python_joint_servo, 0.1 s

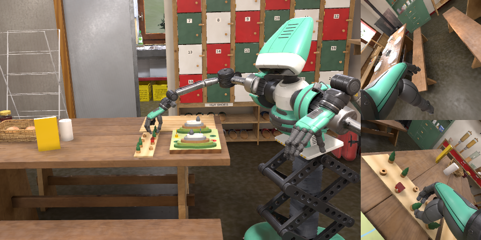R joints 120 74 -120 79 93 -37 7, 621 -487 56, 4 0 -100, 100 0 4, 23, tips 15 27 124, 24 66 125, 6 66 125, -10 40 66, -21 39 59. L joints -27 71 85 105 88 -98 -4, 374 544 285, -1 0 -100, -100 0 1, 96, tips 15 12 123, 21 -106 124, 4 -106 125, -13 -107 122, -28 -104 102. Torso joints 154. Base. Camera 987 1407 693, -25 -92 -29, -96 27 -3
right.servo_j([2.087, 1.284, -2.086, 1.386, 1.616, -0.646, 0.114])
right.gripper.move(0.023)
right.move_thumb(0.015, 0.027, 0.124)
right.move_index(0.024, 0.066, 0.125)
right.move_middle(0.006, 0.066, 0.125)
right.move_ring(-0.010, 0.040, 0.066)
right.move_little(-0.021, 0.039, 0.059)
left.servo_j([-0.465, 1.242, 1.485, 1.830, 1.534, -1.709, -0.071])
left.gripper.move(0.096)
left.move_thumb(0.015, 0.012, 0.123)
left.move_index(0.021, -0.106, 0.124)
left.move_middle(0.004, -0.106, 0.125)
left.move_ring(-0.013, -0.107, 0.122)
left.move_little(-0.028, -0.104, 0.102)
torso.move(0.154)
base.move(0.000, 0.000, 0.000)

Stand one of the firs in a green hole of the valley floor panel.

right.servo_j([2.062, 1.278, -2.087, 1.380, 1.615, -0.617, 0.116])
right.gripper.move(0.024)
right.move_thumb(0.014, 0.028, 0.124)
right.move_index(0.024, 0.065, 0.125)
right.move_ring(-0.010, 0.041, 0.066)
left.servo_j([-0.465, 1.241, 1.486, 1.830, 1.535, -1.710, -0.071])
